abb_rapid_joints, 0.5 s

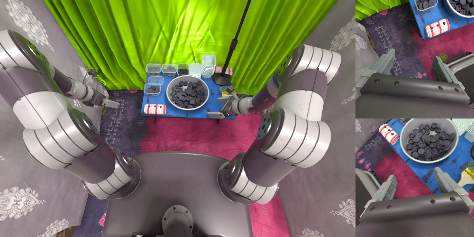R joints 22 23 45 103 93 42 11, 423 -178 171, 39 56 -73, 83 -55 2, 94. L joints 39 19 30 103 53 32 63, 414 353 223, 35 -25 -90, -53 -85 3, 94. Torso joints 250. Camera 4 2 854, 45 1 -89, 3 -100 0
T_ROB_R: MoveAbsJ [22.4,22.7,44.8,103.4,92.7,41.7,11.5], vmax, fine, tool0;
T_ROB_R: g_MoveTo 94.0;
T_ROB_L: MoveAbsJ [38.7,19.2,30.4,102.8,53.2,31.5,62.9], vmax, fine, tool0;
T_ROB_L: g_MoveTo 94.0;
Set_torso [249.7];

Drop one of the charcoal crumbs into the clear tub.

T_ROB_R: MoveAbsJ [22.4,22.3,44.0,104.4,92.4,41.7,11.9], vmax, fine, tool0;
T_ROB_L: MoveAbsJ [38.8,18.6,30.2,103.0,52.4,31.9,63.6], vmax, fine, tool0;
Set_torso [194.7];
